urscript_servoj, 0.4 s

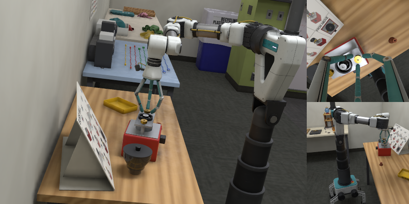R joints 84 44 -93 120 82 -86 -116, 501 -131 176, 0 0 -100, -98 -22 0, 35, tips 0 -24 200, 20 12 199, -21 12 199. Torso joints 405. Base. Camera 923 1397 772, -26 -91 -33, -96 23 14
servoj([1.4706, 0.7730, -1.6229, 2.0981, 1.4326, -1.5035, -2.0316])
rq_move(205)
set_thumb([0.000, -0.024, 0.200])
set_index([0.020, 0.012, 0.199])
set_middle([-0.021, 0.012, 0.199])
set_torso([0.405])
set_base([0.000, 0.000, 0.0000])

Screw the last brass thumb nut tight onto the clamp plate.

servoj([1.4870, 0.7722, -1.6551, 2.0948, 1.4325, -1.4800, -2.5453])
set_index([0.020, 0.011, 0.199])
set_middle([-0.021, 0.011, 0.199])
set_base([0.000, 0.000, 0.0001])
